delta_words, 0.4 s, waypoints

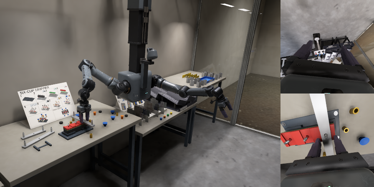R -387 725 1504, -1 100 -1, 62 1 78, 44. L 771 680 1684, 56 83 -5, 60 -36 71, 94. Base. Camera 1658, 2 31 95, 100 -5 0

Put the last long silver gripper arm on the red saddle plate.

R left 17 up 35 near 9 cw 4 close 1 L right 0 B500500500
